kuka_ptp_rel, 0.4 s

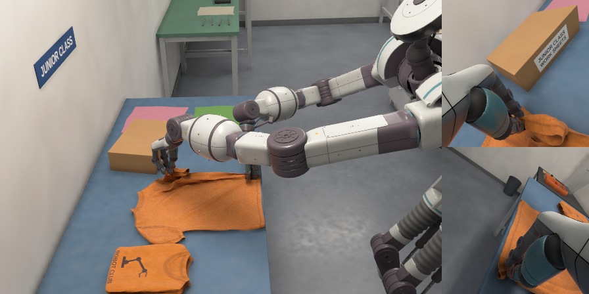R joints 61 47 -43 104 89 -71 -51, 631 -160 826, 0 7 -100, 4 100 7, 0, tips 20 46 153, 32 59 154, 6 60 154. L joints 105 7 -89 51 74 -47 13, 956 -134 885, 0 0 -100, -82 58 0, 0, tips 20 -45 154, 30 -64 155, 6 -63 154. Torso joints 455. Base. Camera 687 1425 1892, 3 -86 -51, -100 -2 -4

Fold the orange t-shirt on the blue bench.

L: PTP_REL {A1 0.00, A2 -0.43, A3 0.12, A4 -0.67, A5 0.15, A6 -0.02, A7 -0.35}
